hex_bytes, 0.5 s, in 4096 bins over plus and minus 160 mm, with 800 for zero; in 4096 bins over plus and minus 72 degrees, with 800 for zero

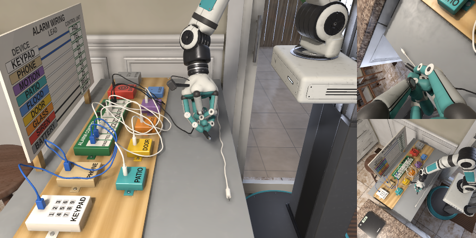R 64 417 687, 8 83 -56, 28 52 81, 17, tips 0 32 87, 6 -5 144, -6 -9 126, -6 4 144, 18 4 103. Base. Camera 1377, -1 49 87, 100 1 0

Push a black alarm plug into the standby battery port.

ADF9401E56D793378ADD7800800800800800800800800800800800800800800800800800800
